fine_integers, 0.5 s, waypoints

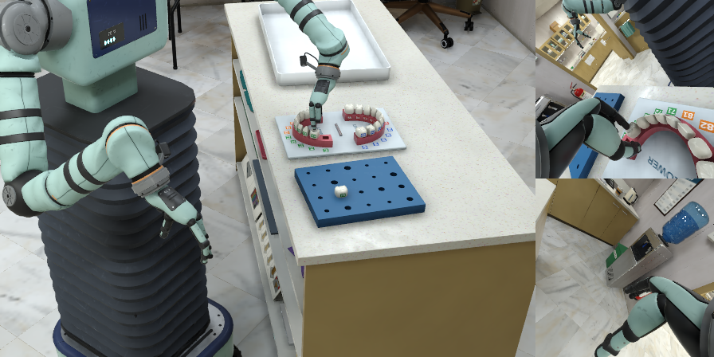R 475 -277 207, 0 0 -100, 100 0 0, 81, tips 13 -10 103, 18 89 104, 3 90 105. L 303 414 66, 0 -1 -100, -33 94 -1, 14, tips 12 -20 105, 13 -57 105, 6 -36 60. Base. Camera 1155 -957 999, -49 66 -57, 81 59 0
47546,-27685,20678,-22193,-22197,67,8060,1260,-1034,10330,1783,8898,10428,339,8962,10529,30329,41443,6557,-5285,30962,-103,1368,1247,-2038,10493,1310,-5740,10498,559,-3593,5976,0,0,0

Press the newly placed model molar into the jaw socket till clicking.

47518,-27846,20629,-22187,-22191,66,8060,1258,-1031,10331,1784,8896,10429,337,8961,10529,30212,41348,5271,-5284,30987,-29,1464,1261,-2003,10496,1289,-5851,10519,559,-3593,6176,-8,0,1
